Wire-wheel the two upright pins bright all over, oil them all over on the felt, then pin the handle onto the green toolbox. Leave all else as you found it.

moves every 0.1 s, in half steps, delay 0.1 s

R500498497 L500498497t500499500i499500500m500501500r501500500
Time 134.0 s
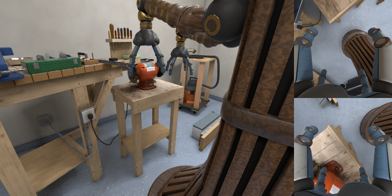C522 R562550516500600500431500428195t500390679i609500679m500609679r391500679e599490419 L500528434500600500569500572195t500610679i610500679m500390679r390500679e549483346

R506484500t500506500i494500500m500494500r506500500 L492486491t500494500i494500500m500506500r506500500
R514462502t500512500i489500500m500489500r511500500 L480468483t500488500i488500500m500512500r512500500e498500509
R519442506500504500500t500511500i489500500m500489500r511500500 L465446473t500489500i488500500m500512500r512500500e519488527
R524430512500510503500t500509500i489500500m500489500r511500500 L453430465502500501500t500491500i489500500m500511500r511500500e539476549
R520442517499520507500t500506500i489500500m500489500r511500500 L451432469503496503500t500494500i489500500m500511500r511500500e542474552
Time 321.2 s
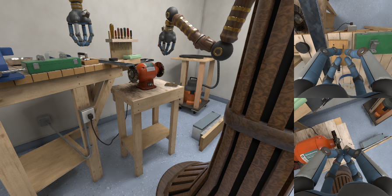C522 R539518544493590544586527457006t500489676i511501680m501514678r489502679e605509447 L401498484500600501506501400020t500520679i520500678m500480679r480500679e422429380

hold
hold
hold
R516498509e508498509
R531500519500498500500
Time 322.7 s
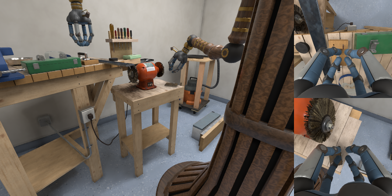C522 R560559557452585521585540533027t500478678i524502680m501524679r476502679e616511439 L401498484500600501506501400020t500520679i520500678m500480679r480500679e422429380

R531582516511456518500t500501501i498499499
R524560512510468513500m499499500r502499500
R515534505506482508500m499499500
R506510500503494503500
Rm500499500
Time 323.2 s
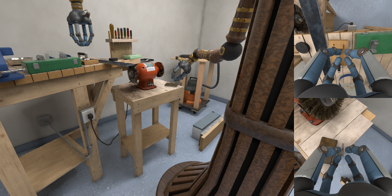C522 R565576560436576510565546561024t500479679i522501679m500522679r478500679e618509449 L401498484500600500506500400020t500520679i520500678m500480679r480500679e422429380

Ri499499500m500499500r501500500
hold
hold
hold
hold
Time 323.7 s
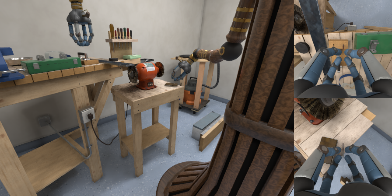C522 R565575560437577511565545561023t500479679i521500679m500521679r479500679e618509449 L401498484500600501506501400020t500520679i520500678m500480679r480500679e422429380

hold
hold
hold
hold
hold
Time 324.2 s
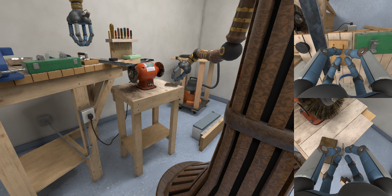C522 R565575560437577511565545561023t500479679i521500679m500521679r479500679e618509449 L401498484500600501506501400020t500520679i520500678m500480679r480500679e422429380

hold
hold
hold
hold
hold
